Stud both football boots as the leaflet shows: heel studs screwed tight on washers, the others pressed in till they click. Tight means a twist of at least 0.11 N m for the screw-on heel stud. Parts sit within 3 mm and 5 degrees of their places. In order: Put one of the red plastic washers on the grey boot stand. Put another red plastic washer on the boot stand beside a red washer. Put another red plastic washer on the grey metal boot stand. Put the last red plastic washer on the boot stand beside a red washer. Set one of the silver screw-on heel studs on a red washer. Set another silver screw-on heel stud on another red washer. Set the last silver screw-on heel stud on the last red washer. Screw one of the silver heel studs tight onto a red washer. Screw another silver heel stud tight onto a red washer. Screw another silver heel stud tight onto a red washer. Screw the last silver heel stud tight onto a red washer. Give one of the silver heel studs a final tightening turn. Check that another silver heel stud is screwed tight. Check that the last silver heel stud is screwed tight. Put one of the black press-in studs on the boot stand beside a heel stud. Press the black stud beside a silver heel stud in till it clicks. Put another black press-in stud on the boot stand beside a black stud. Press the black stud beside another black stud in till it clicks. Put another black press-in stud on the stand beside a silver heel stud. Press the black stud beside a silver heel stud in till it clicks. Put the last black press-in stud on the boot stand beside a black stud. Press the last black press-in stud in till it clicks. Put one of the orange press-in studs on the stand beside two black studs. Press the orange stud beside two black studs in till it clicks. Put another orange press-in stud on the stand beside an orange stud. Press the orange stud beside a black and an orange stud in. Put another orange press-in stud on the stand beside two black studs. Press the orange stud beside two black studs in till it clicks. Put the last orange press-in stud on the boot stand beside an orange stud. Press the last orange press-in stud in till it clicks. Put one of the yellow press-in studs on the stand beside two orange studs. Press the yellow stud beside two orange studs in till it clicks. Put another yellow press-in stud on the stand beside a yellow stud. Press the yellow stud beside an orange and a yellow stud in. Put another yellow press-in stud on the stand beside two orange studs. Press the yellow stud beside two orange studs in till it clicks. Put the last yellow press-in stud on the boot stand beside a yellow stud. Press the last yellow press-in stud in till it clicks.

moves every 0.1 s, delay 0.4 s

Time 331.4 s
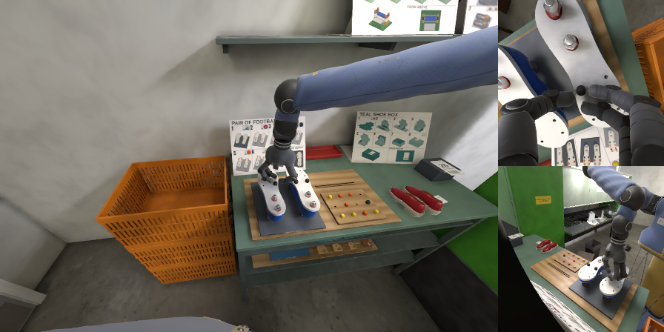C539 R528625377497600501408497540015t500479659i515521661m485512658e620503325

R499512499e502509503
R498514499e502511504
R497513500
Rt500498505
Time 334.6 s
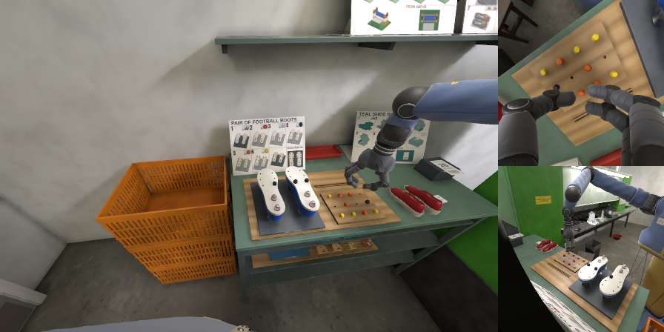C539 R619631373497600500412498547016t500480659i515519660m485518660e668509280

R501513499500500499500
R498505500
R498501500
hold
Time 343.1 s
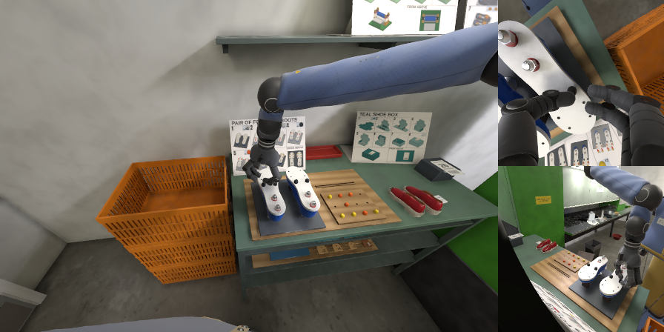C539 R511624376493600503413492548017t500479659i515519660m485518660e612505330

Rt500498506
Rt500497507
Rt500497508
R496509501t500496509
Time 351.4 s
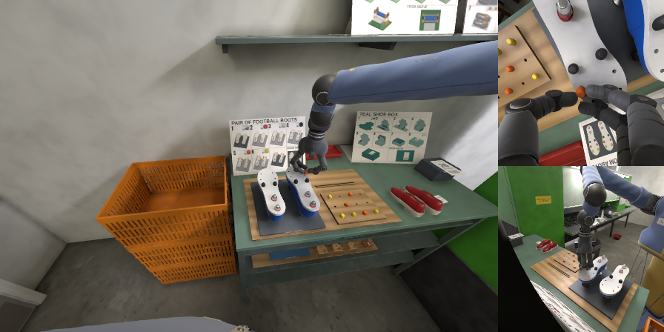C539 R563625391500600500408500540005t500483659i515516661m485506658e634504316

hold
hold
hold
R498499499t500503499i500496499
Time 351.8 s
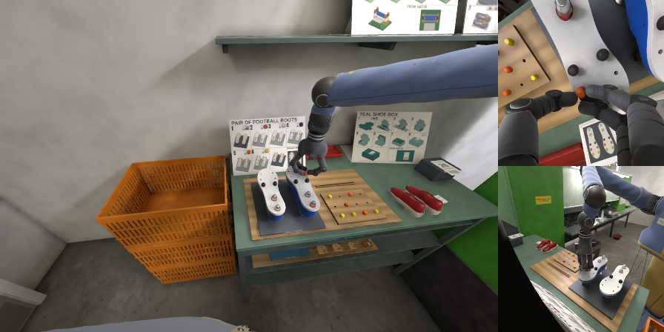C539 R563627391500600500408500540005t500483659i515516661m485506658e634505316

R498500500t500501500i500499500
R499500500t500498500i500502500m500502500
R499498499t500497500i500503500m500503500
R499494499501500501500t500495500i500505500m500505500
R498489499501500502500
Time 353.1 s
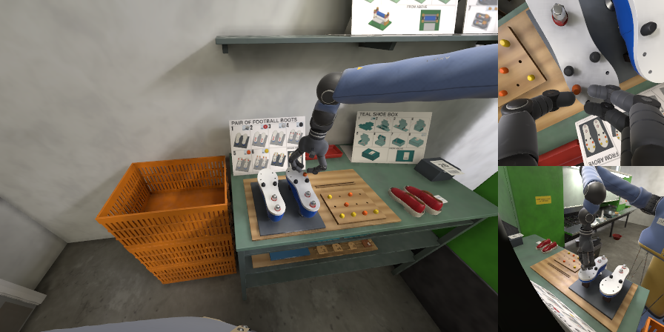C539 R560623391494600503408494539016t500480659i515519660m485517659e638505314

R497512500t500498504
R497510500
Rt500497507
Rt500496508
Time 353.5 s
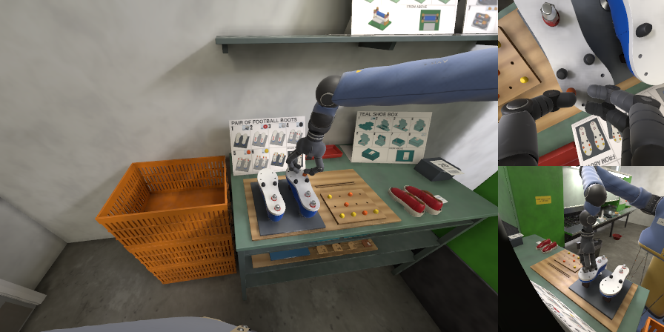C539 R558625391493600504408492540014t500482655i515519660m485518660e638507314

R496509500
R496503500t500495509
R499497499t500494509
R512495493t500494509
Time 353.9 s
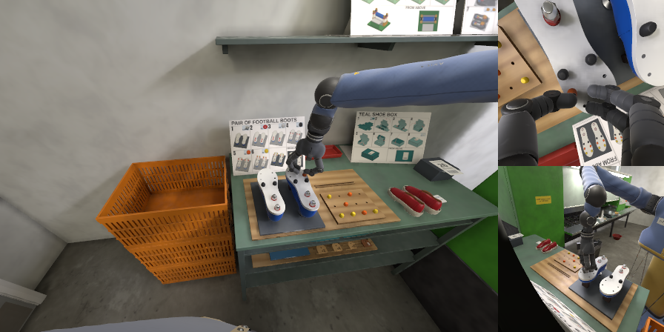C539 R559626392494600503408493540014t500482654i515519660m485518660e637507316

R529494486e524497478
R543496479499500500500e530496472
R549498476499500499500t500501498e531499470
R549502476499500498500t500503495e529502471
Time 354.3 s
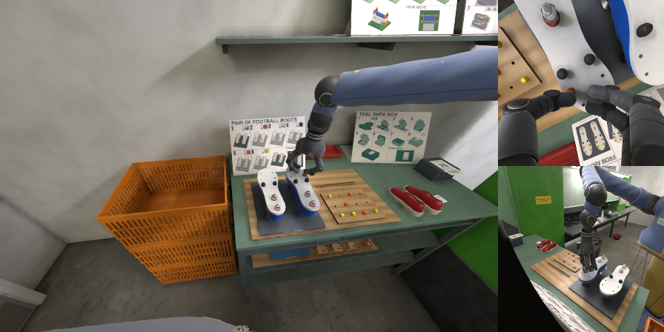C539 R558625391493600503408493539015t500481659i515519660m485518660e638506315

R548505477499500497500t500504494e527504472
R547510478e525507474
R547515479499500497500e524509475
R543523480499500497500e521513480
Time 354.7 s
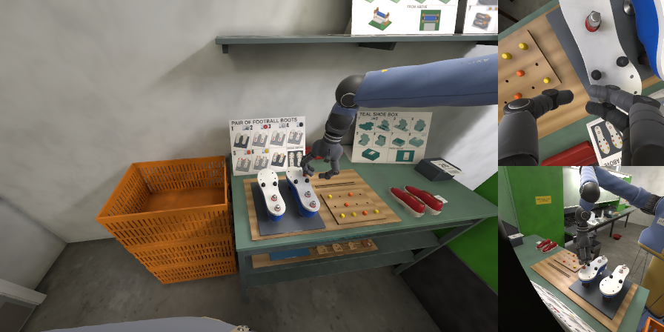C539 R575624384494600503408493539020t500476664i515519660m485519660e649505303

R537530482498500498500e519519485
R527534487499500498500e512520494
R516533493499500498500
R505525496
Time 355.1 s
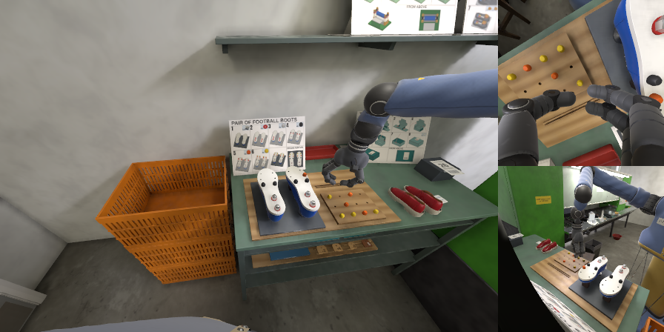C539 R596628375497600502408496539016t500480659i515519660m485519660e661507291

R500515498
R499506499501500499500
hold
R498499499
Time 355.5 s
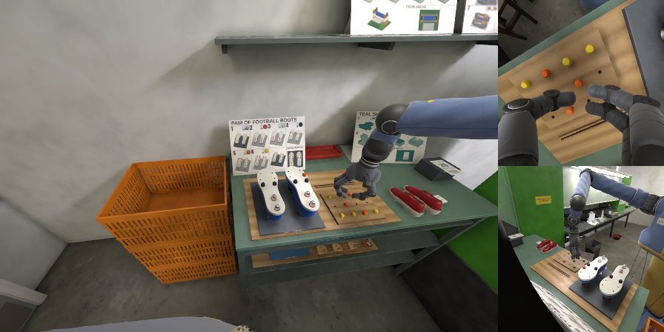C539 R608643369499600500408499539016t500480659i515519660m485519660e666514287

R498499500
hold
hold
hold
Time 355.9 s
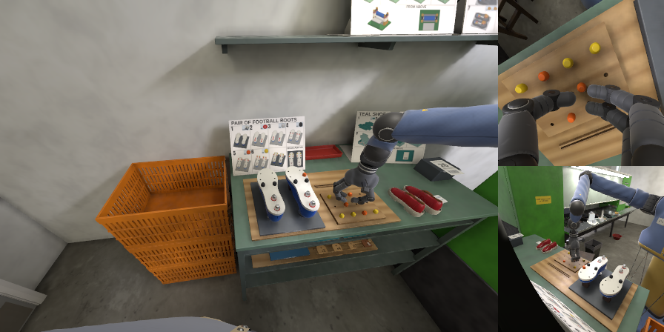C539 R609647369500600500408500539016t500480659i515519660m485519660e666517288

R499508500
R498516500
R498515500
R499507500t500503500i500496500m500496500
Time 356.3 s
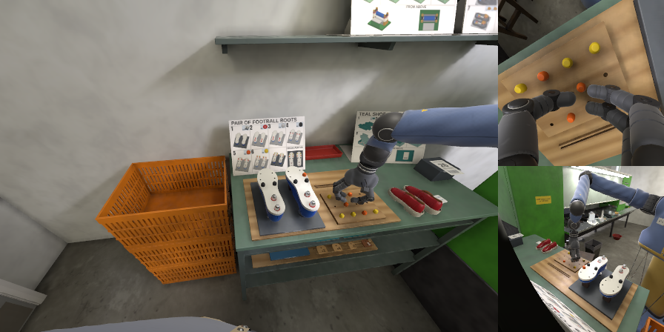C539 R609647369500600500408500539016t500480659i515519660m485519660e666517288

R499503499t500504500i500495500
Rt500504500i500495500m500495500
R499500499t500499500i500499500m500495500
hold
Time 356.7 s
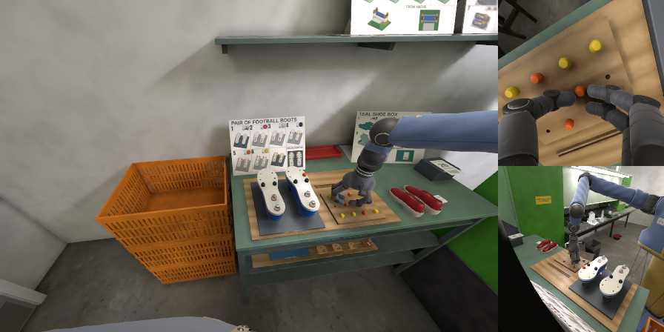C539 R608653369500600500408500539016t500480659i515519660m485519660e666520289

Ri500500499m500495500
Rm500495500
Rm500495500
R499499499t500502500i500498500m500501500
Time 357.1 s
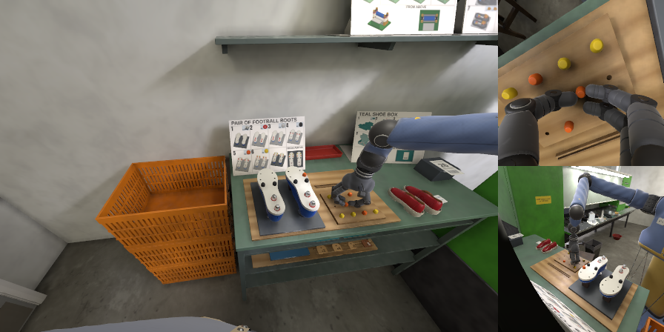C539 R609654369500600500408500539010t500483659i515516661m485514660e667521290

R499498499t500503499i500497499m500501500
R499494499t500505498i500496499m500500499
R499489500i500496498e499492498
R498480500i500495498m500497498
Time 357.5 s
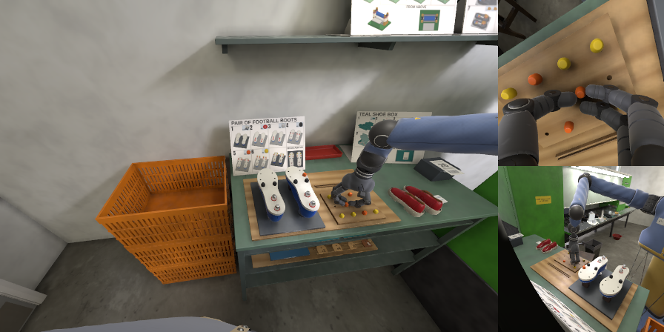C539 R609654369500600500408500539008t500482658i515516660m485508660e667521290

R495471500t500505498i500494498m500498499
R489460502
R482453505m500499500
R471454510e483476510
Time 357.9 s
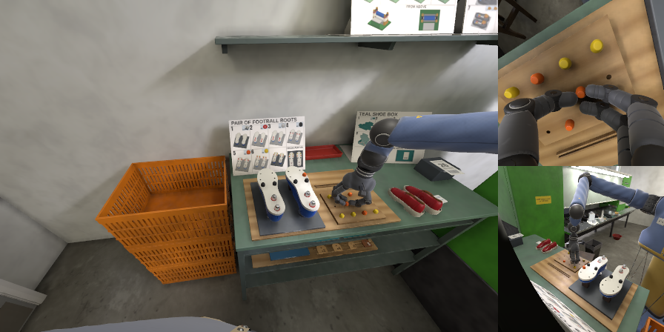C539 R609652369500600500408500539007t500483658i515516660m485508659e666519289

R462462513e476477519
R455471515e473483525
R451478517e471489529
R448485518e469494531
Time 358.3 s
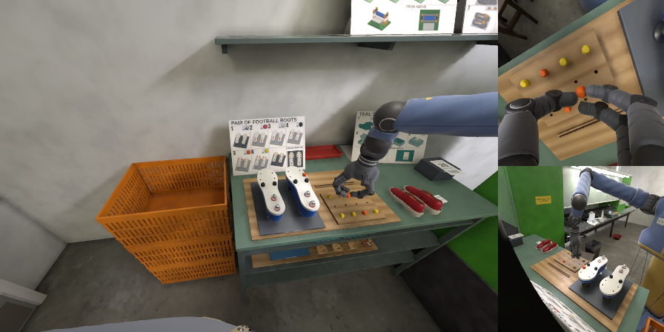C539 R605636370500600501408500539005t500484659i515516660m485506658e664511288

R447490517e468497532
R446495517e466500533
R447497517e466502532
R450499516e467504529
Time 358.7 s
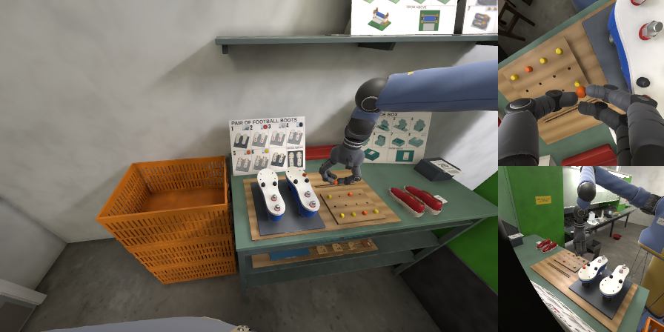C539 R587624377500600500408500539005t500484659i515516661m485506658e653502297

R456500514e470504525
R463501511
R472500508
R483502505
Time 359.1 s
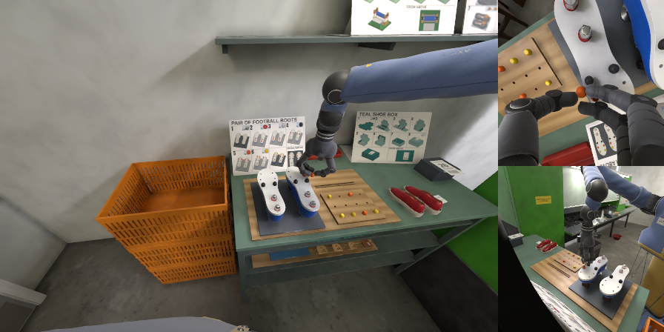C539 R565621384500600500408500539005t500484659i515516661m485506658e638501311

R492503502
R496503500
hold
hold
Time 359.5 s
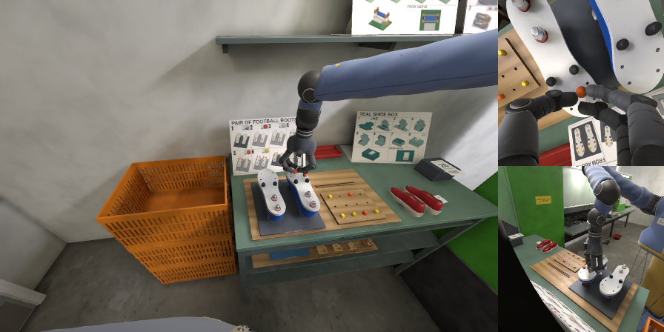C539 R549622389500600500408500539005t500484659i515516661m485506658e627502320

hold
hold
hold
hold
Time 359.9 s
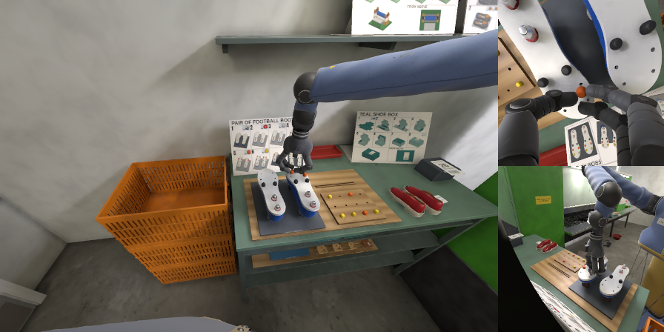C539 R547623390500600500408500539005t500484659i515516661m485506658e625503321

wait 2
R499502498
R498505496
R498506496
R499504498
R499503499
R499502499
R498503499
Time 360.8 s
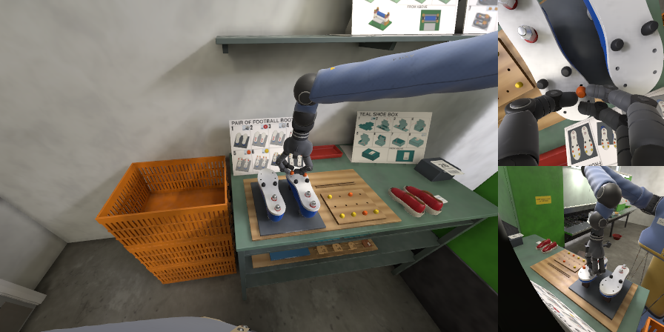C539 R547624389500600500408500539005t500484659i515516661m485506658e626504321

R498503500
R499502500
hold
hold
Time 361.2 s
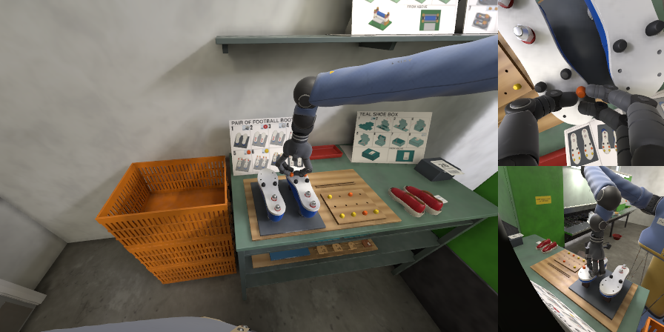C539 R547626389500600500408500539005t500484659i515516661m485506658e626505322

hold
R499500499t500503499i500496499
Rt500499500i500499500
Rt500498500i500502500m500502500
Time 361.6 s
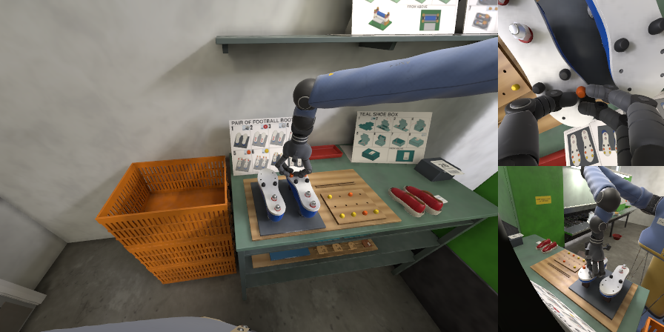C539 R547628389500600500408500539005t500484659i515516661m485506658e626506322

R499498499t500497500i500503500m500503500
R499494499500500501500t500496500i500504500m500505500
R498489499501500502500i500504500
R495488499502500503500i500501500m500508501
R491489499502500503500i500499499m500508501
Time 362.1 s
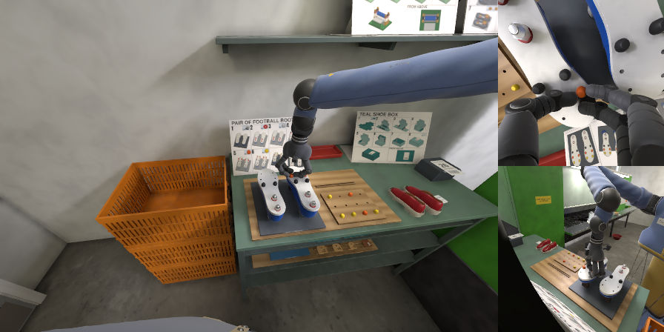C539 R547628389500600500408500539006t500483659i515517661m485506658e626506322

R487493499501500504500t500500499i500498499m500507501e504501498
R486498500501500504500t500501500i500498499m500504501
R490504500501500503500
R496509500
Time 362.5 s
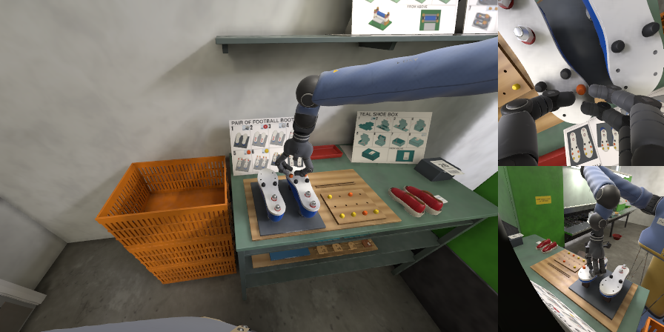C539 R547625389497600501408497539014t500479659i515521661m485511658e628505320

R499512499
R499514499
R497513500t500498503
Rt500496505
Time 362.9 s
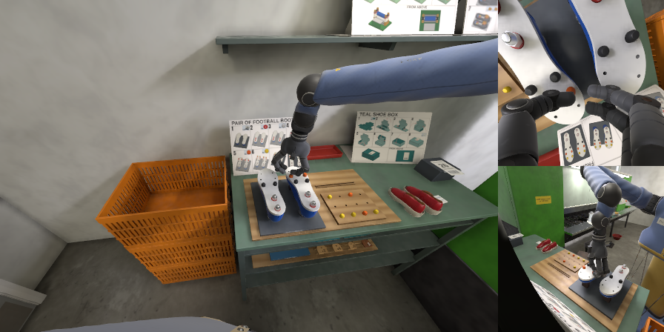C539 R542624389492600503408492539016t500480659i515519660m485518660e630506320

Rt500496507
R497510500t500496507
R497509500t500496508
R497503500t500495509
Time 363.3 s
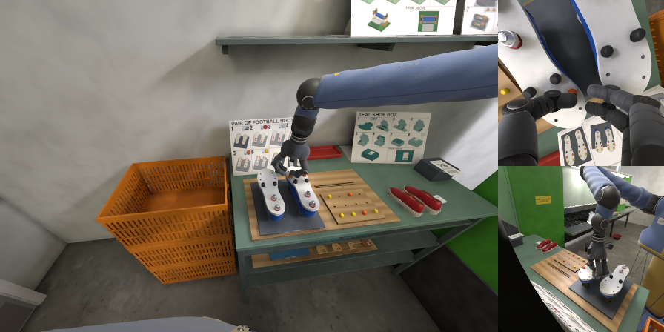C539 R542626389492600503408492539013t500483654i515519660m485518660e629508322

R500496500t500495510
R513490499t500495509
R529485497500500500500t500495506e520491481
R544487495e526491476
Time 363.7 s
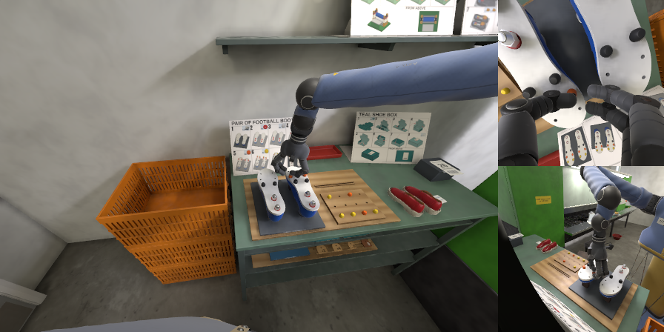C539 R542626389493600503408492540014t500482654i515519660m485518660e629508322

R551493494500500499500t500502496e528496476
R553499495t500503495e528501477
R553501496499500498500t500503495
R553503496499500497500
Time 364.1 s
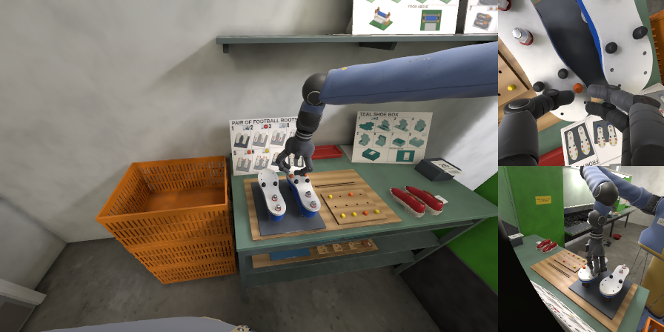C539 R548622388493600503408492539019t500477664i515519660m485518660e634505316

R553505496
R553507496499500498500e521504480
R553509495499500498500e518504482
R551512495499500497500e517507484
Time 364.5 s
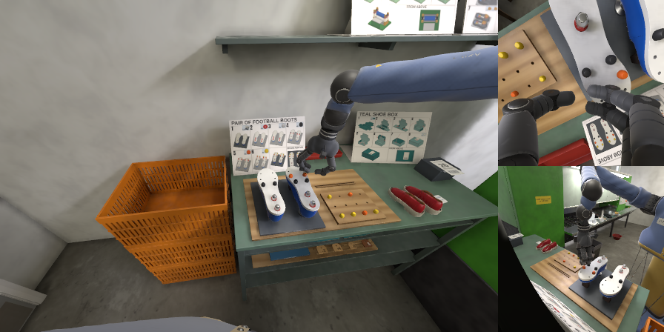C539 R571621387494600502408493539017t500479660i515519660m485518660e645504306

R550517496e516511487
R546524497500500498500
R540530497500500498500
R529534497500500498500
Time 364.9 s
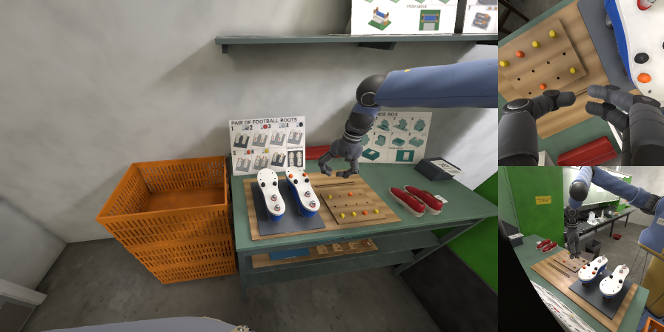C539 R594625385496600501408496539016t500480659i515519660m485518660e655505297

R517533498500500498500
R507525499e501515506
R501515499e499508505
R498506499
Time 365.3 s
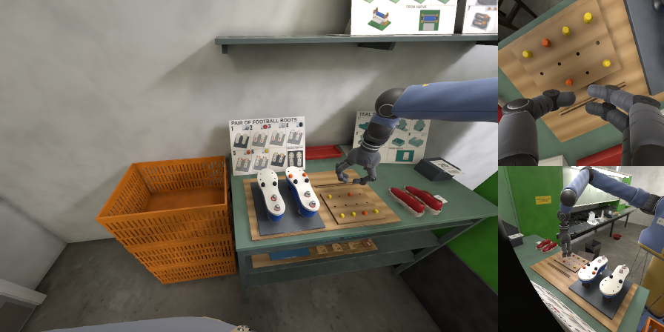C539 R615635384498600500408498539016t500480659i515519660m485518660e661511292

hold
hold
hold
R499499500
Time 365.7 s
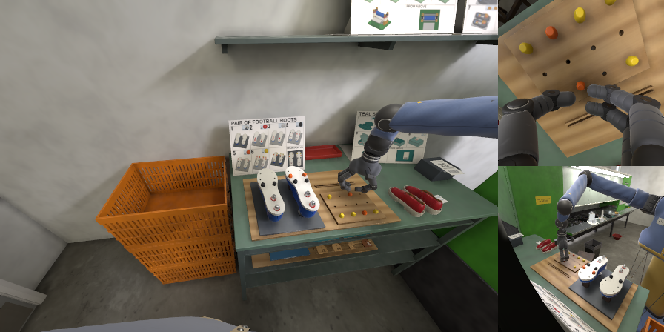C539 R620647384499600500408500539016t500480659i515519660m485518660e663517293

hold
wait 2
R499507499
R499515498
R499515498
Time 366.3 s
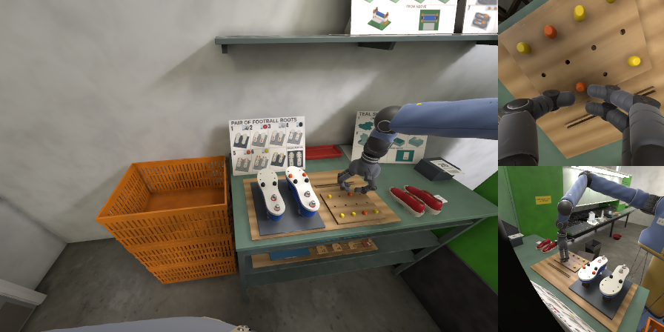C539 R620647384500600500408500539016t500480659i515519660m485518660e663517293

R499508499t500504500i500496500m500496500
R499503500t500505500i500495500
Ri500495500m500495500
R498500499t500499500i500499500m500495500
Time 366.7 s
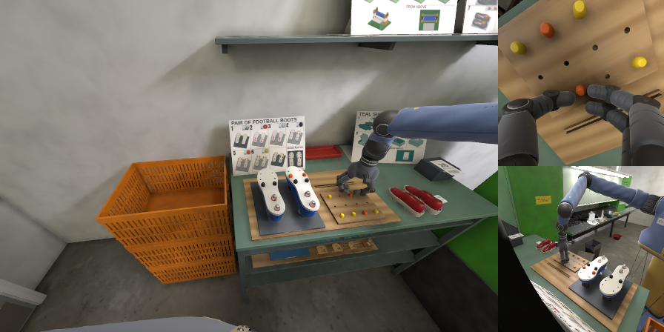C539 R620652384499600500408500539016t500480659i515519660m485518660e663519294

R498500499i500500499m500495500
Rm500495500
Rm500495500
Rt500501500i500499500m500501500
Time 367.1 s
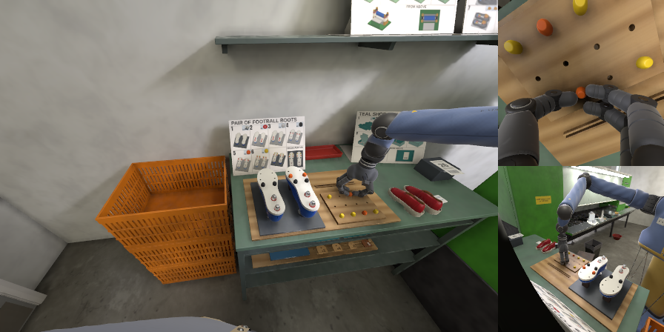C539 R620653384500600500408500539010t500483659i515516661m485514660e663521294

Rt500503499i500498499m500500499
R499498500t500504498i500496499m500500499
R499494500t500504498m500498499
R498488500t500505498i500495498m500497499
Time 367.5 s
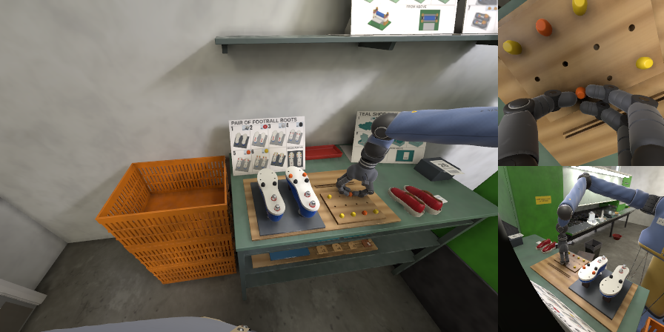C539 R620654384500600500408500539008t500482658i515516660m485508660e663521294

R497479499
R495471499i500494498e496484498
R486461500
R475455501t500505498m500499500
R464458502i500493497
